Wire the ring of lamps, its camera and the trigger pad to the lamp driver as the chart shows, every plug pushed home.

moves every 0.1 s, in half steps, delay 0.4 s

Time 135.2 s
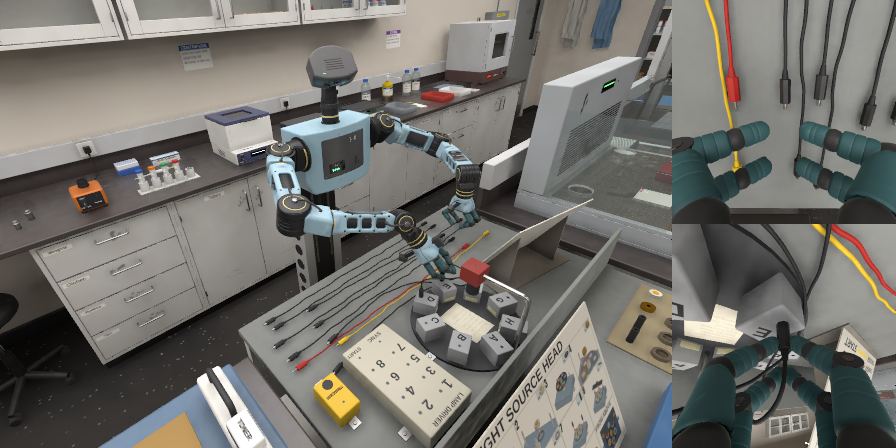C531 R576666450563576488524496597006t518489629i519511631m481504632r481495632e466610449 L609677528499600500434499575023t519520609i519481609m481481609r481519608e602622604

hold
hold
Rt500513494i500478489m500478487r500522487 L490522491499498498500
Rt501500500i500499500m500499500r500501500 L485542482
Rt500498500i500502500m500502500r500498500 L483552480
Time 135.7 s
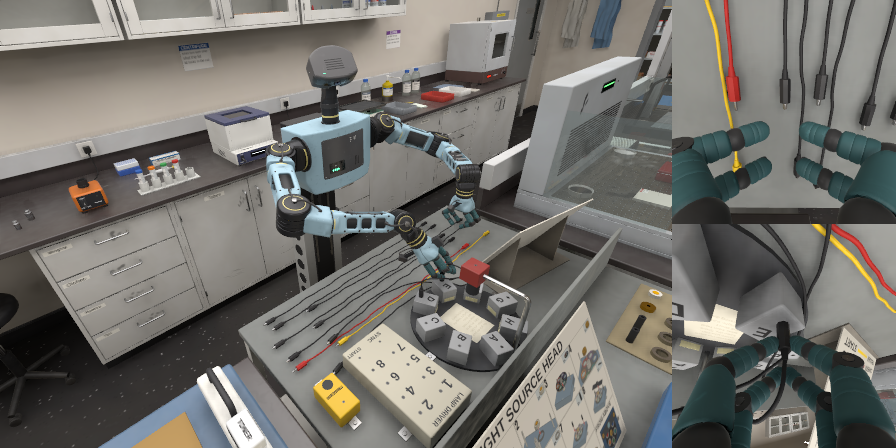C531 R576666450564576488524496597006t518489629i519511631m481504632r481495632e465610449 L609677528499600500434499575023t519520609i519481609m481481609r481519608e602622604

Rt500496500i500504500m500504500r500496500 L486546484499500498500
Rt500491500i500509499m500513499r500487499 L490538491
Rt500490501i500509500m500513499r500487499 L496530495
R492496503t500496501i500505500r500490499 L499522496
R489496504t500501501i500501500 L501516496
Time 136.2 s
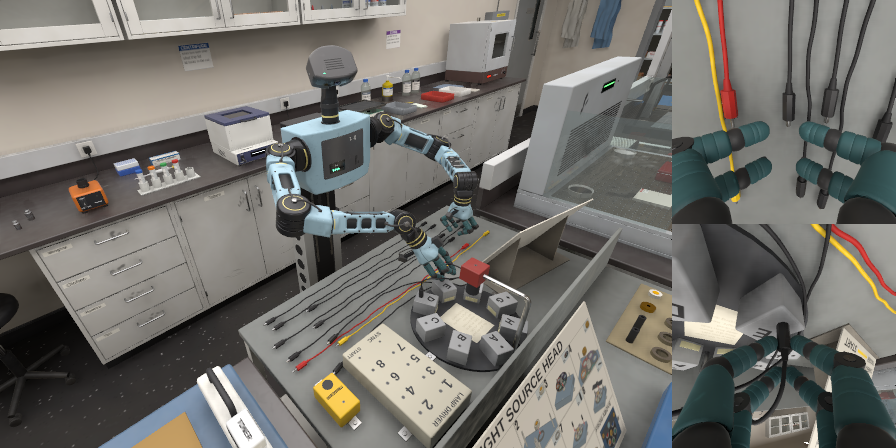C531 R575667450563576488524496597011t519487630i519514631m481507632r481493633e465610449 L608684525500600500433500575023t519520609i519481609m481481609r481519608e601625602

R482490504i500499500 L501514497
R476482504t500501500 L499512498
R470466506i500499500 L498508501
R467450507
R465434508
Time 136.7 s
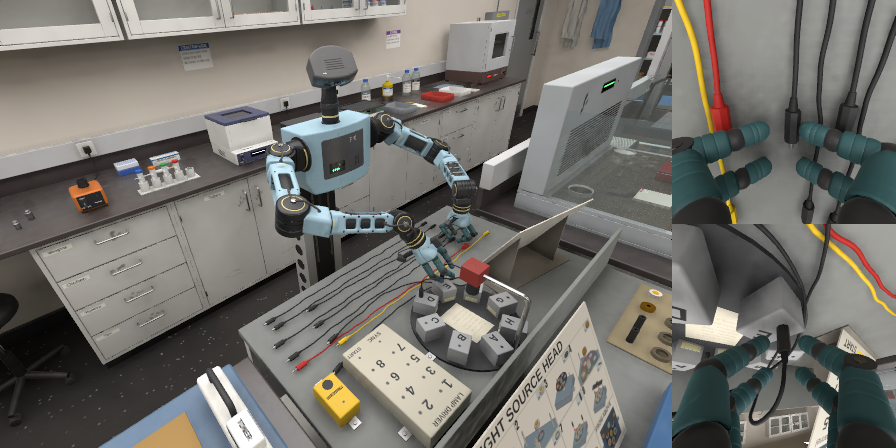C531 R574667450564576488524496597026t519479631i519521631m481520631r481480631e465610449 L607691523500600500433500575023t519520609i519481609m481481609r481519608e600627600

R463426508
R473446507 Lt500500501
Lr500501501
R496494501
hold
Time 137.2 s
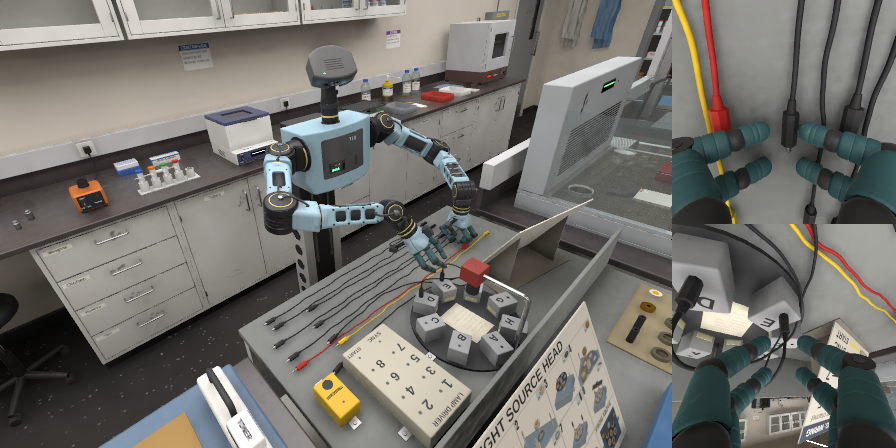C531 R567656451564576487524496597024t519480631i519520631m481520631r481480631e458607447 L607691523500600500433500575022t519519609i519481609m481481609r481519608e600628599

hold
Lt500496501i500505501m500504501r500496501
hold
Lt500495500i500505500m500505500r500495500
Lt500495500i500505500m500505500r500495500
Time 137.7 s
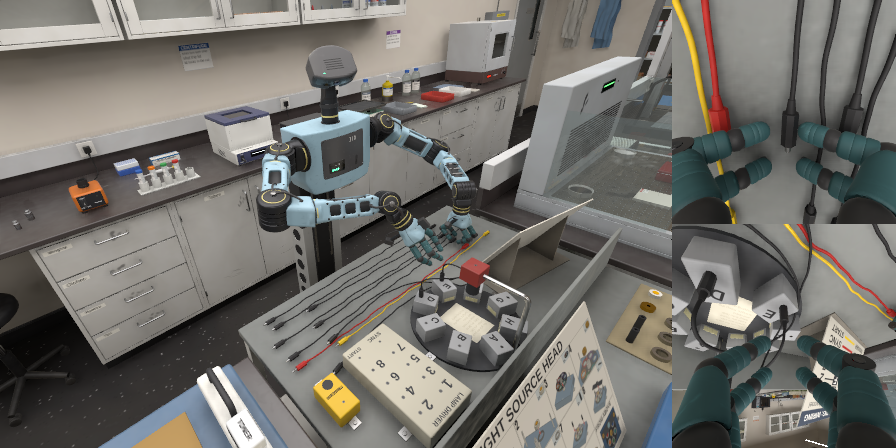C531 R565651452564576488524496597024t519480631i519520631m481520631r481480631e455604446 L607691523500600500433500575021t519519609i519481609m481481609r481519609e600628599

Lt500495500i500505500m500505500r500495500
Lt500501500i500499500m500505500r500495500
Lt500502500i500499500m500505500r500495500
Lm500505500r500495500
Lm500505501r500496501
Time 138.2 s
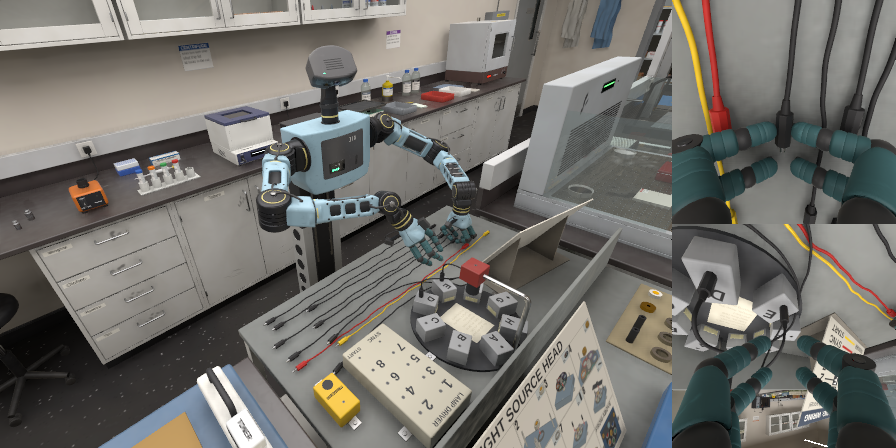C531 R565652452564576488524496597024t519480631i519520631m481520631r481480631e455604446 L607691523500600500433501575010t519513609i519487609m481487609r481513609e600628599

Lt500499500i500502499m500501499r500499499
Lt500496498i500507497m500505496r500495496
Lt500493495i500511493m500509492r500491492
Lt500493495i500511492m500510491r500490491
Lt500493495r500490492
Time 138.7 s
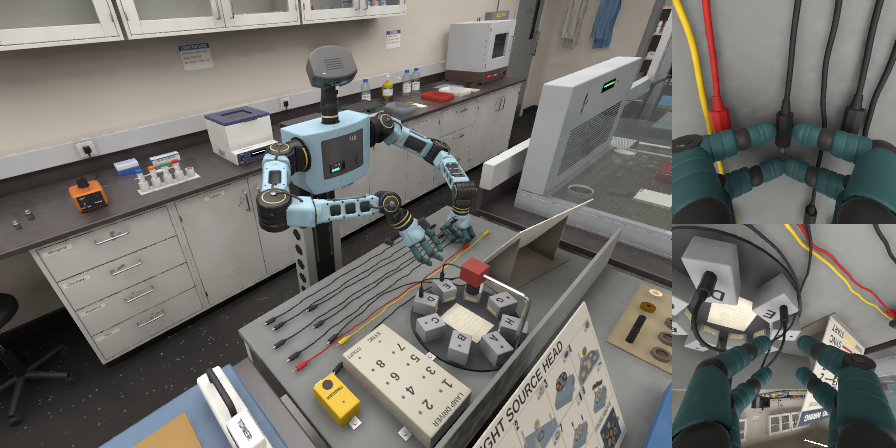C531 R565652452564576488524496597024t519480631i519520631m481520631r481480631e455604446 L607691523501600500433501575011t519514608i519486608m481494609r481507609e600628599

Lt500493496i500510493m500509493
Lr500491493
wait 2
R485488530498498501500 L498492501
R472478560498496501500 L498480501
R463470578496494501500e487484498 L496470501496498501500
R461468583497494503500e493478498 L496466499492496503500
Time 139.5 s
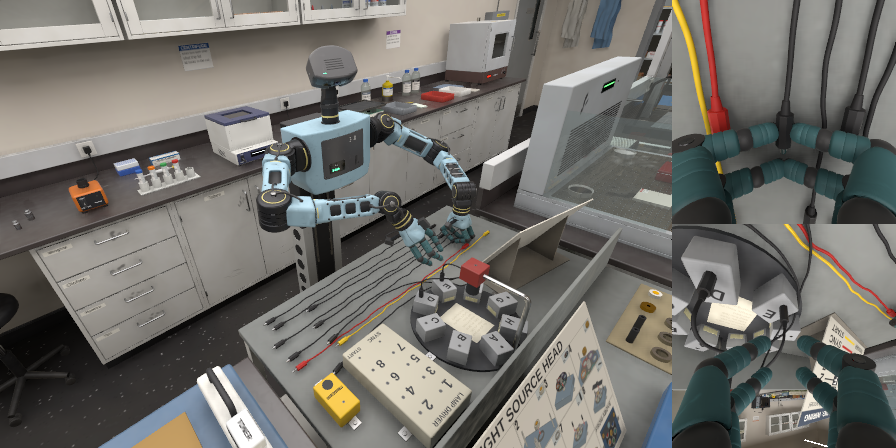C531 R565652452564576488524496597024t519480631i519520631m481520631r481480631e455604446 L607692523500600500433500575007t519512607i519488607m481495607r481505607e600628599

R461470583497492503500 L492466494485494507500
R461470585497492503500 L488466489479492511500
R461470585497492503500 L483464487474490515500
R464472580 L480464484468488519500
R474482555499496503500 L477464482465488520500e499480540
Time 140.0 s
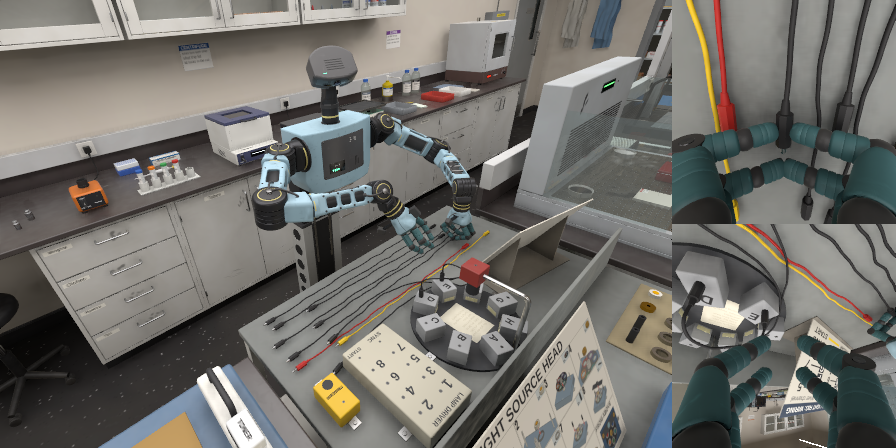C531 R559647463563576488522498598024t519480631i519520631m481520631r481479631e452601446 L607688523500600498433501574007t519512607i519488607m481495607r481505607e600627601

L476466479463486521500
L475468477463486521500
L473472475465486520500
L472472474463486521500
R496498501 L470472474463486521500
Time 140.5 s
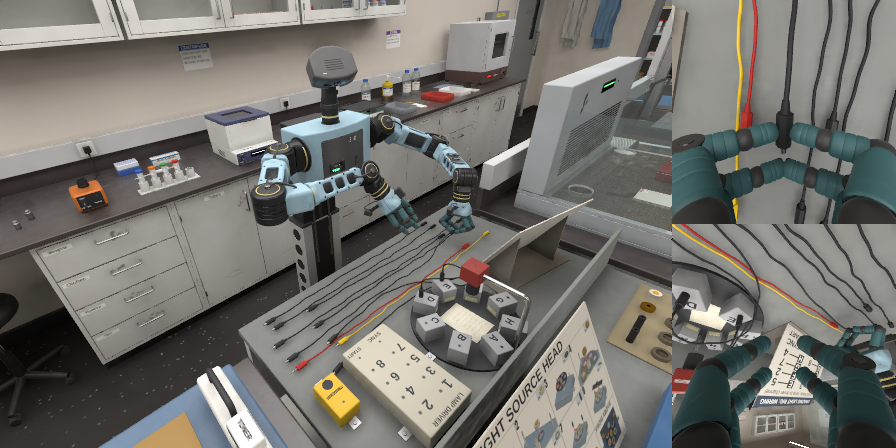C531 R551641481562577489517501599024t519480631i519520631m481520631r481479631e452599446 L603680519489597477426508567007t519512607i519488607m481495607r481505607e600624608

L472472474463486521500
L470470472463488521500
L469472470463488521500
L466474469463486521500
L464478463463486521500
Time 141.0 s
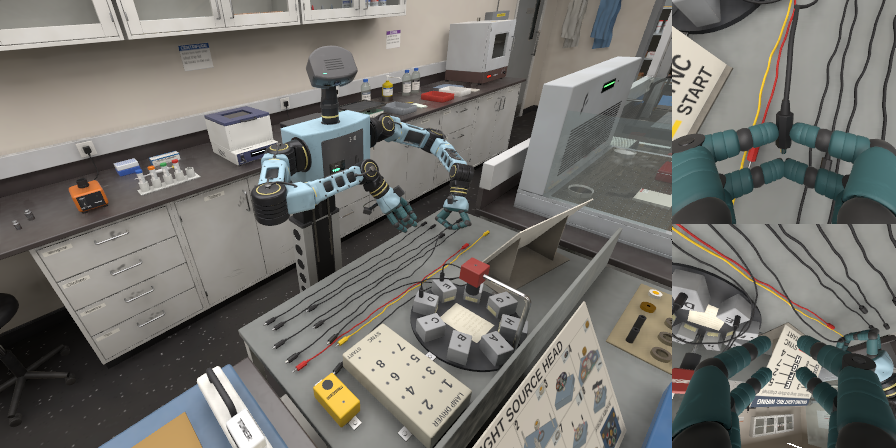C531 R551641481562578489516501599024t519480631i519520631m481520631r481479631e453598446 L597673513479583449418513555007t519512607i519488607m481495607r481505607e598621617

L459480459463486521500
L450484453465486520500
L445488449464486519500
L443490443462486519500
L440492442462486519500
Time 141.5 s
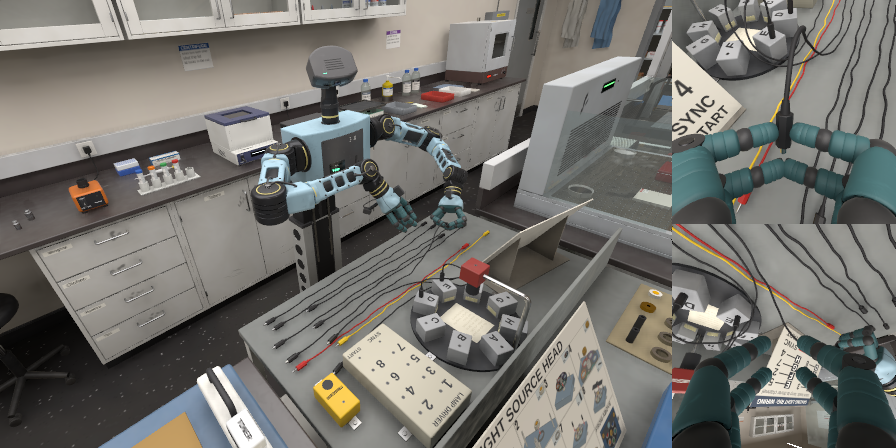C531 R551641481562578489516501599024t519480631i519520631m481520631r481479631e453598446 L590666504474559423410513541007t519512607i519488607m481495607r481505607e595622621

L440492440463486521500
L440492442465486520500
L440490442465486520500
L441492444468488517500
L444494447473490513500
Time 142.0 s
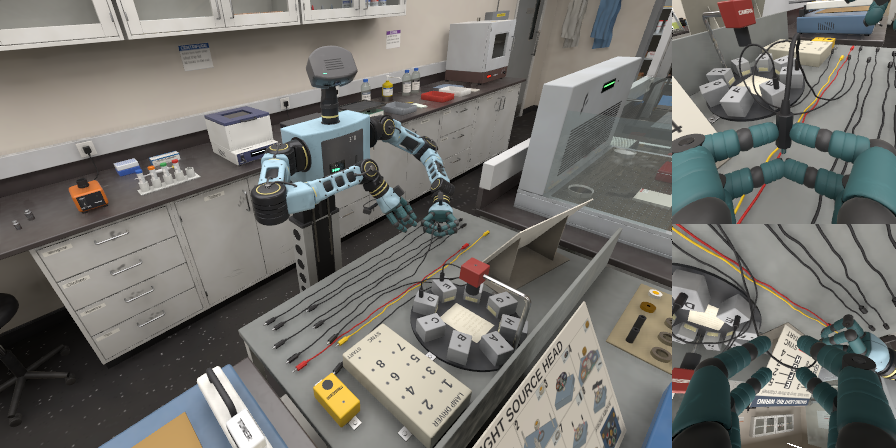C531 R551641481562578489516501599024t519480631i519520631m481520631r481479631e453598446 L579663492476533409405510529007t519512607i519488607m481495607r481505607e591633618

L451496455480492511500
L468498473
hold
L496500499
hold
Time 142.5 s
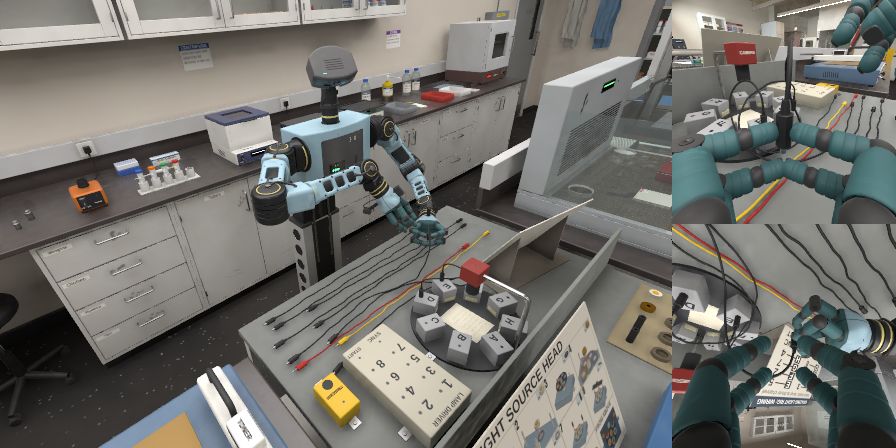C531 R551641481562578489516501599024t519480631i519520631m481520631r481479631e453598446 L567661478482506402402502518007t519512607i519488607m481495607r481505607e575652609

L498498501
hold
hold
hold
hold
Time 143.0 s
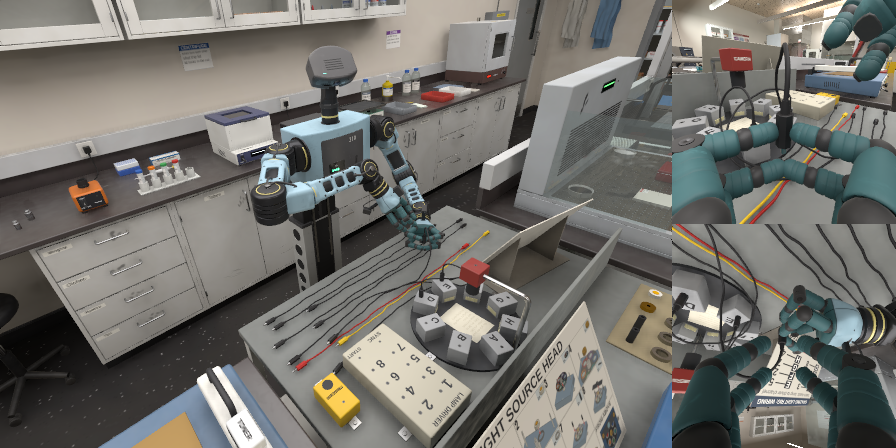C531 R551641481562578489516501599024t519480631i519520631m481520631r481479631e453598446 L563661475484501401401500516007t519512607i519488607m481495607r481505607e569657606

hold
R501498504 L501500502
hold
hold
hold
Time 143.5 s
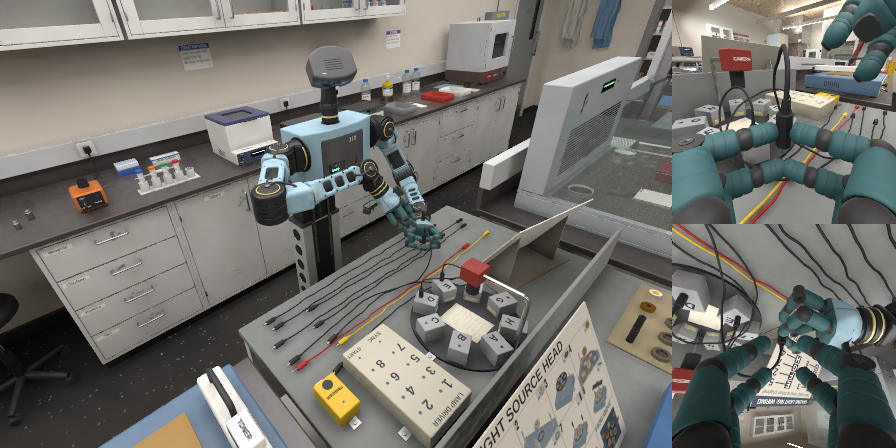C531 R551641481562578489516501599024t519480631i519520631m481520631r481479631e453598446 L563660474484501401401500516007t519512607i519488607m481495607r481505607e569657605

hold
hold
hold
L499498503
hold
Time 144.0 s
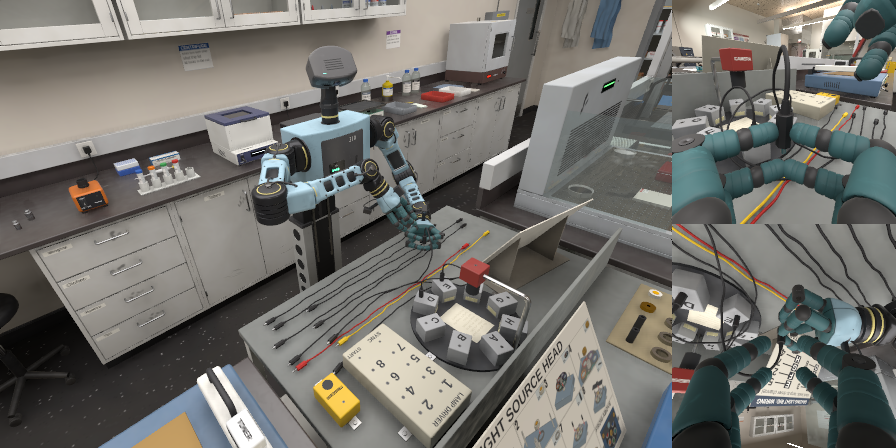C531 R551641482562578489516501599024t519480631i519520631m481520631r481479631e453598446 L564661475484501401401500516007t519512607i519488607m481495607r481505607e569657605

hold
hold
hold
hold
R513510496506500498500
R530520490509500495500
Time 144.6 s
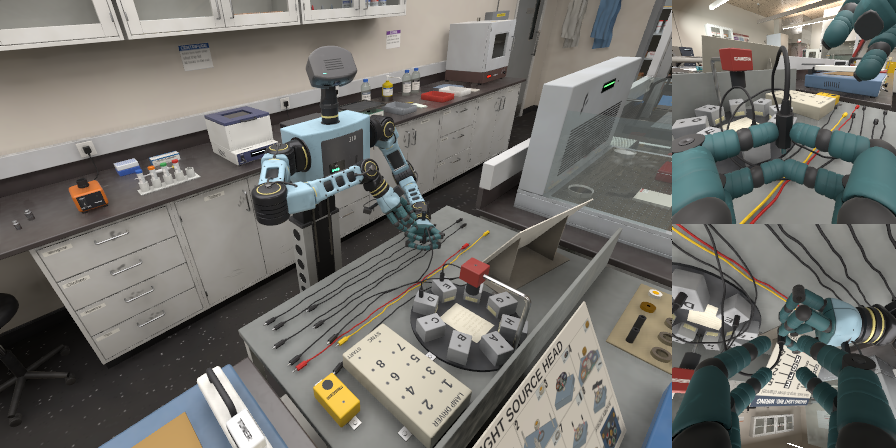C531 R551641482562578489516501599024t519480631i519520631m481520631r481479631e453598446 L564661475484501401401500516007t519512607i519488607m481495607r481505607e569657606

R542526486511500494500
R542524486511500494500
R539522489511500494500
R533518491
R528516495503500497500
R525512498501500497500
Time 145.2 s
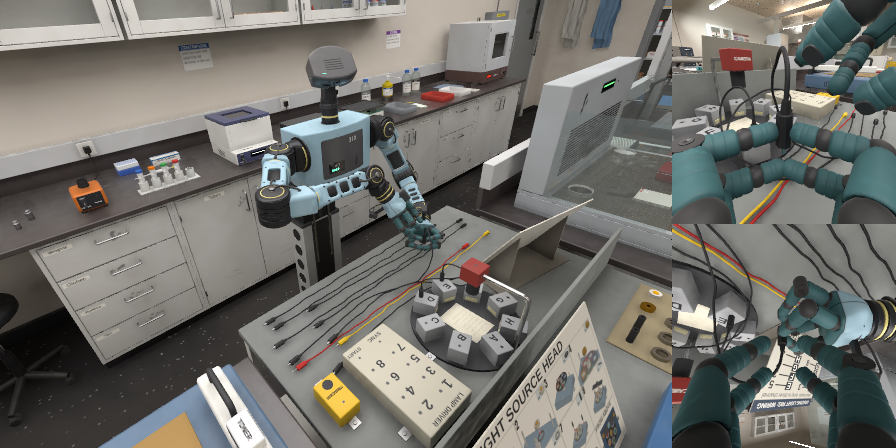C531 R558645479564577494516494598024t519480631i519520631m481520631r481479631e456601446 L564661475484501401401500516007t519512607i519488607m481495607r481505607e569657606

R521512499
R519510500
R513506500
hold
hold
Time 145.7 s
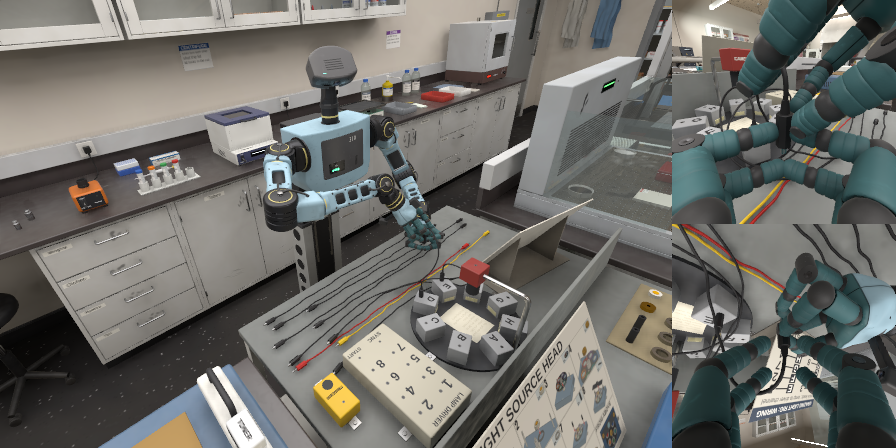C531 R564648478565576497516490598024t519480631i519520631m481520631r481479631e459604447 L564661475484501401401500516007t519512607i519488607m481495607r481505607e569657606

hold
hold
hold
hold
hold
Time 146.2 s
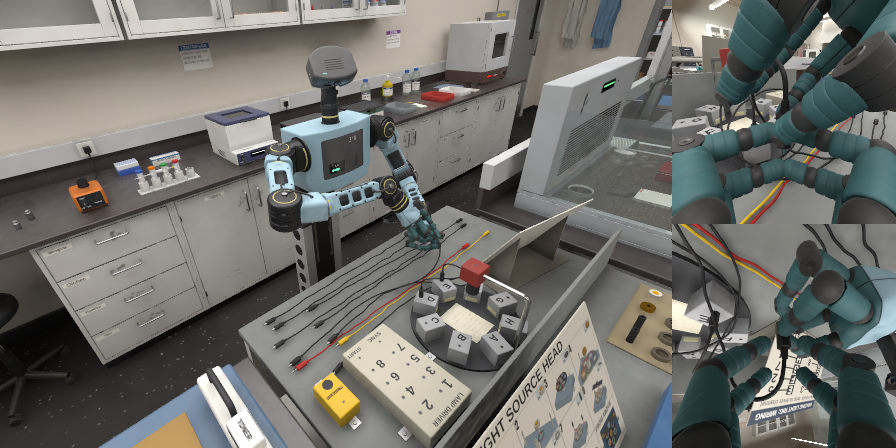C531 R567649478566575497516490598024t519480631i519520631m481520631r481479631e461605447 L564661475484501401401500516007t519512607i519488607m481495607r481505607e569657606

hold
Rt500505500i500495500m500494500r500505500
hold
Ri500495500r500505500
Rt500505500i500495500m500494500r500505500
Ri500495500m500495500r500505500
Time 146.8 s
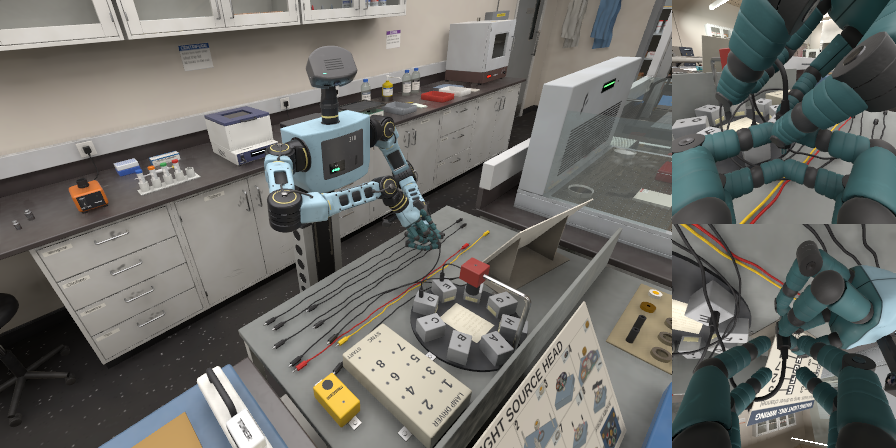C531 R567649478566575497516490598022t519481631i519520631m481519631r481480631e461605447 L564661475484501401401500516007t519512607i519488607m481495607r481505607e569657606

Rt500505500i500495500m500494500r500505500
Rt500499500i500501500m500494500r500505500
Ri500501500m500494500r500505500
Rm500494500r500505500
Rm500494500r500506500
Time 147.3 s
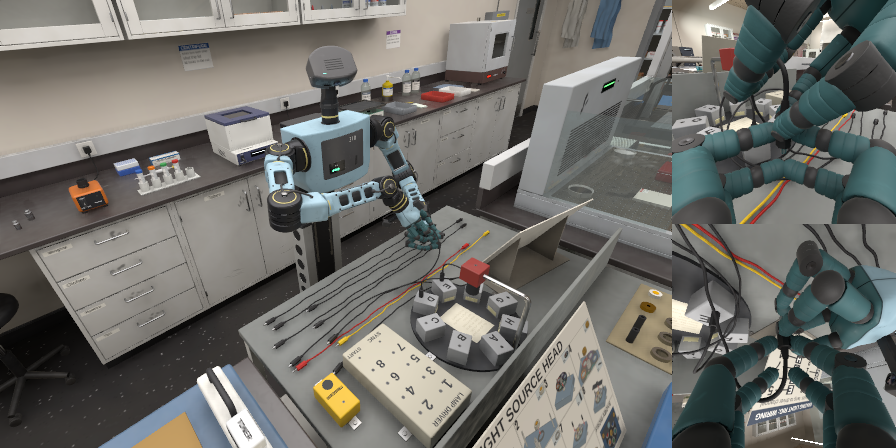C531 R567649478566575497516490598011t519487631i519514631m481511631r481487631e461605447 L564661475484501401401500516007t519512607i519488607m481495607r481505607e569657606

Rm500494500r500506500
Rr500507499
Rt500505498i500491497m500490495r500510495
Rt500516493i500475488m500474484r500526485
Rt500502500i500496499m500492497r500508497
Rt500511495i500482491m500477487r500523488
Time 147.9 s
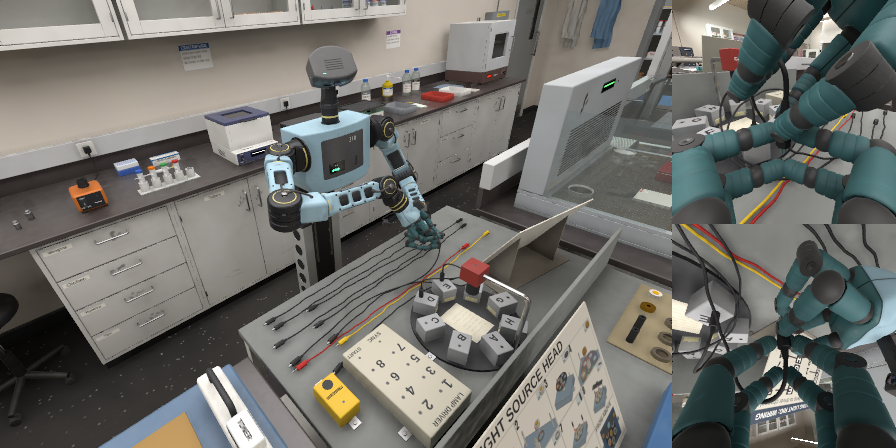C531 R567649478566575497516490598013t519486631i519515632m481505633r481492633e461605447 L564661475484501401401500516007t519512607i519488607m481495607r481505607e569657606

Rt500521489i500469480m500464474r500536475
Rt500526485i500462473m500458465r500542466
Rt500525485m500459465
hold
hold
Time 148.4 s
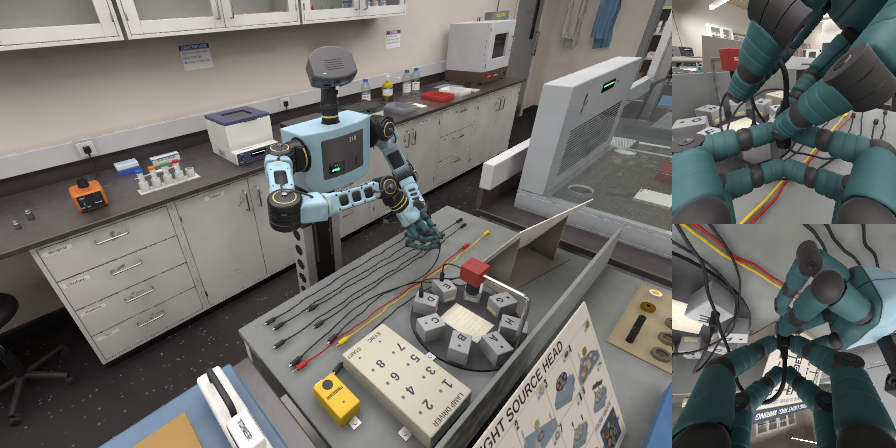C531 R567649478566575497516490598009t519487631i519512631m481504633r481493633e461605447 L564661475484501401401500516007t519512607i519488607m481495607r481505607e569657606

Rt500524486
hold
hold
R496496501
hold
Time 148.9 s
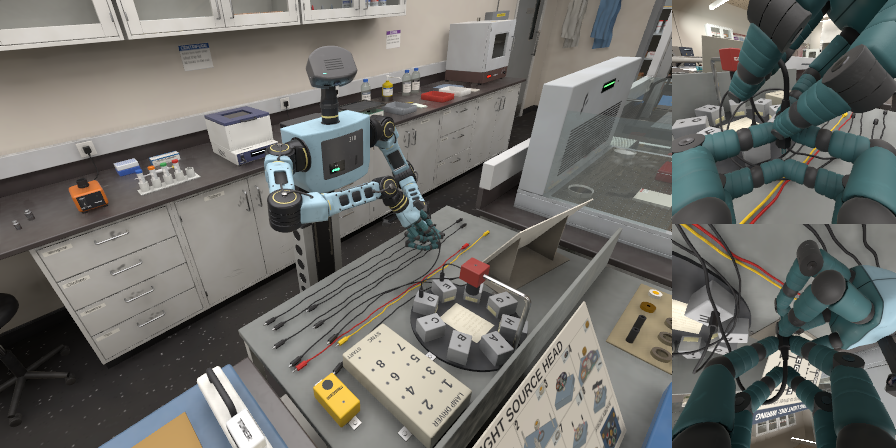C531 R567650478566575497516490598006t518489630i519512631m481503633r481494632e461605447 L564661475484501401401500516007t519512607i519488607m481495607r481505607e569657606

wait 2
Lt500497498i500505497m500505497r500495497
Lt500501500i500500499m500501500r500501500
Lt500502500i500498500m500498500r500502500
Lt500504500i500496500m500496500r500504500
Lt500507500i500493500m500489500r500510500
Lt500508501i500493501m500489501r500510501
Lt500503501i500497501r500508501
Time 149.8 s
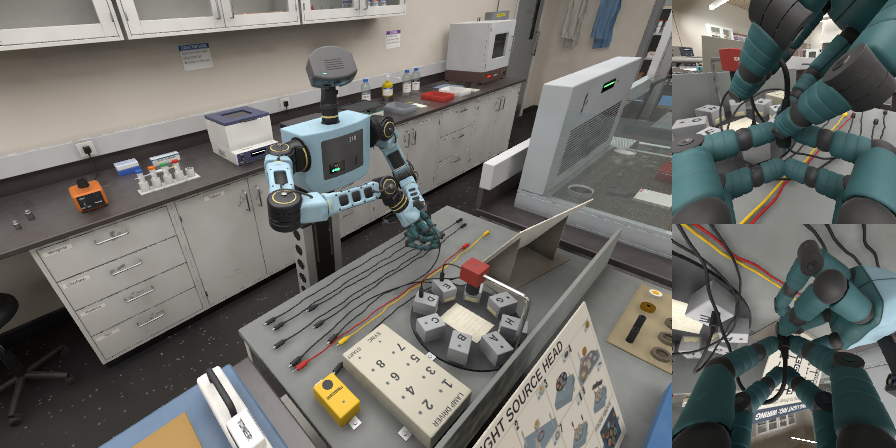C531 R567649477566575497516490598006t518489630i519512631m481503633r481494632e461605447 L564661475484501401401500516009t519513608i519487608m481494608r481507608e569656606

Lt500499501m500495501
hold
hold
hold
hold
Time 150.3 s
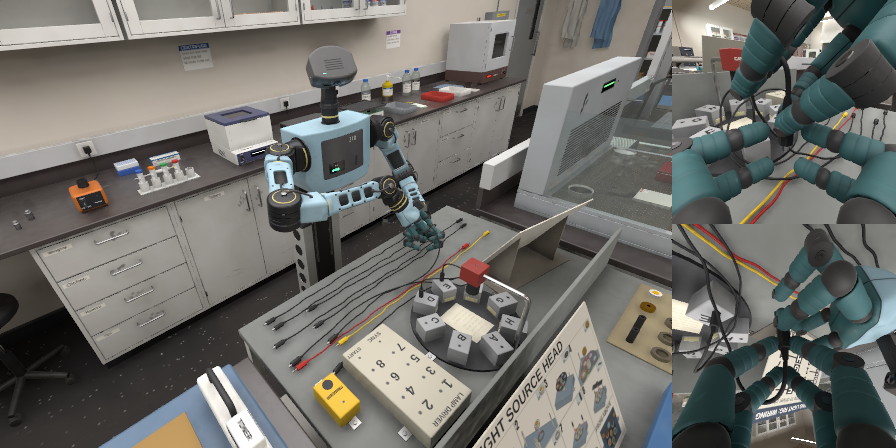C531 R566649477566575497516490598006t518489630i519512631m481503633r481494632e461605447 L564661475484501401401500516023t519520609i519481608m481482609r481518609e569657606

R498498501 L499502503
R498494501 L499506503
R498490501 L497512505
R499484503 L499514509
R499482503 L503514520
R499480503 L503510535
R499480503 L507504552
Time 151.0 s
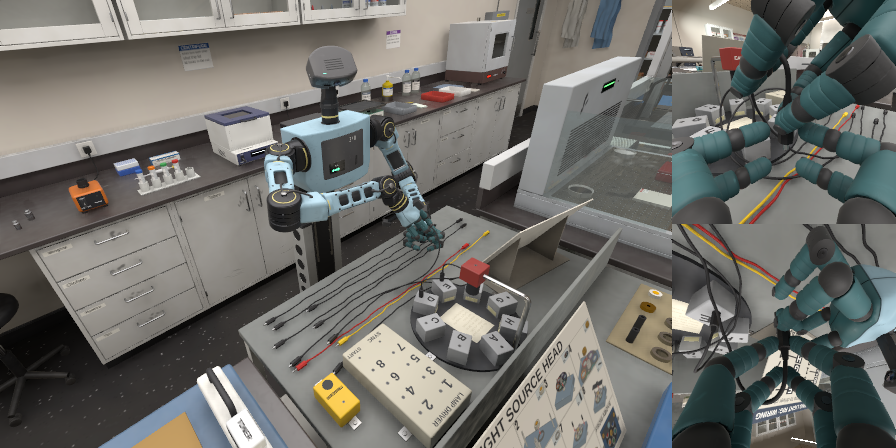C531 R566649477566575497516490598006t518489630i519512631m481503633r481494632e461604447 L564661475484501401401500516021t519519609i519481609m481481609r481518609e568657606

R499480503 L510498568
R514484487498504501500 L519496576505502496500
R545490457497512503500e535488505 L536498574517508488500
R571500434495518504500e559488512 L549500570528512482500e610410558
R584508423493520504500 L556500566533516478500r500501500
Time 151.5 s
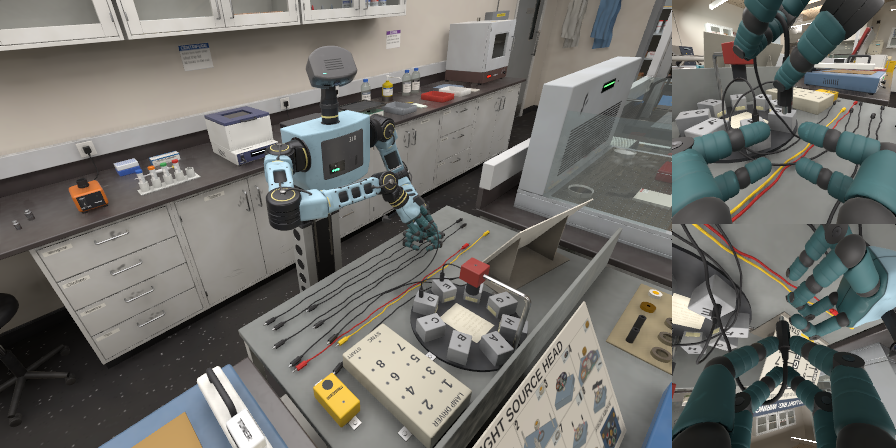C531 R566645477566575497516490598006t518489630i519512631m481503633r481494632e461603447 L564664480484501401401499516021t519519609i519481609m481481609r481518609e562658611

R585514421491522505500 L558500565535516478500
R581516420491522503500 L556500566537516477500
R574526424492522503500 L554498566537516477500
R567544431492520503500 L554500566537516477500
R552546447494516502500 L554502566537516479500
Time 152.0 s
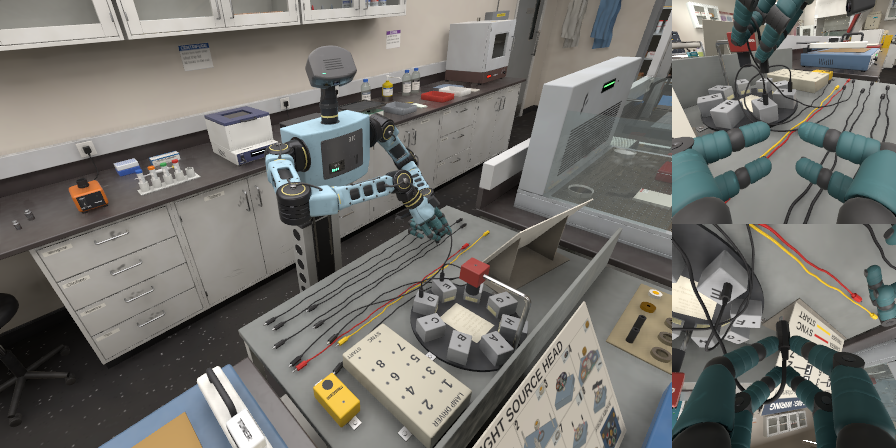C531 R577644467563577489525493597006t518489630i519512631m481503633r481494632e470601449 L572664497479517404403506522021t519519609i519481609m481481609r481519609e575644625

R528530470 L556506566537516479500
L556508566537516477500
L554508566537516477500
L555508568537516477500
R496498501497500499500 L557508567537516477500
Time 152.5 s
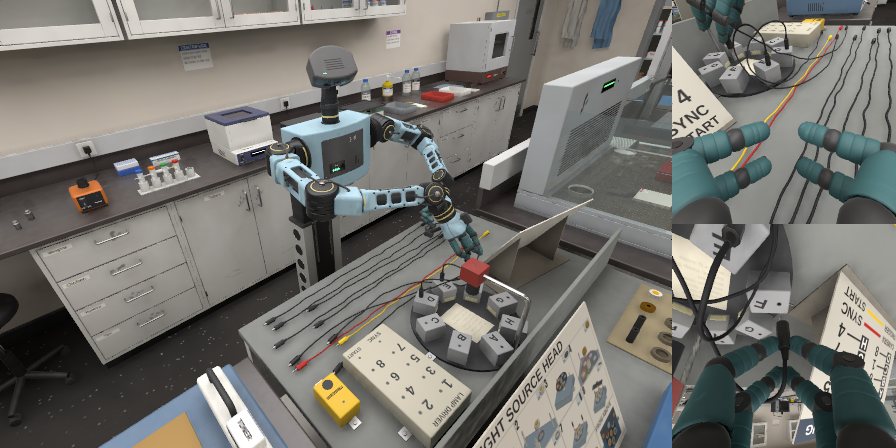C531 R595652451557578476539499592006t518489630i519512631m481503633r481494632e487604457 L585665512473547416408513537021t519519609i519481609m481481609r481519609e590619632

L558508567537516477500
L557506567537516477500
L555506568538514476500
L555504568538514476500
L557506567538514476500
